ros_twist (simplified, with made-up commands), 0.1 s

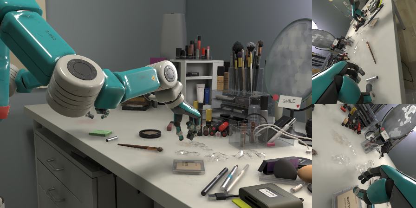R 351 -350 808, -1 0 -100, 94 -33 -1, 13, tips 10 20 82, 15 42 82, 4 43 83, -7 27 44, -14 26 40. L 333 -53 810, 0 0 -100, -57 82 0, 11, tips 11 -16 72, 11 -46 72, 4 -29 49, -7 -26 43, -14 -26 40. Camera -259 -785 1008, 75 64 -16, 65 -76 0

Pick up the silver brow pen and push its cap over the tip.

right_twist: {linear: {x: 0.001, y: -0.107, z: -0.014}, angular: {x: 0.02, y: 0.04, z: -0.64}}
right_gripper: {position: 0.013}
right_thumb: {thumb_x: 0.000, thumb_y: 0.000, thumb_z: 0.000}
right_index: {index_x: 0.000, index_y: 0.000, index_z: 0.000}
right_middle: {middle_x: 0.000, middle_y: 0.000, middle_z: 0.000}
right_ring: {ring_x: 0.000, ring_y: 0.000, ring_z: 0.000}
right_little: {little_x: 0.000, little_y: 0.000, little_z: 0.000}
left_twist: {linear: {x: 0.045, y: -0.018, z: -0.019}, angular: {x: -0.03, y: -0.02, z: -0.34}}
left_gripper: {position: 0.011}
left_thumb: {thumb_x: 0.000, thumb_y: 0.000, thumb_z: 0.000}
left_index: {index_x: 0.000, index_y: 0.000, index_z: 0.000}
left_middle: {middle_x: 0.000, middle_y: 0.000, middle_z: 0.000}
left_ring: {ring_x: 0.000, ring_y: 0.000, ring_z: 0.000}
left_little: {little_x: 0.000, little_y: 0.000, little_z: 0.000}
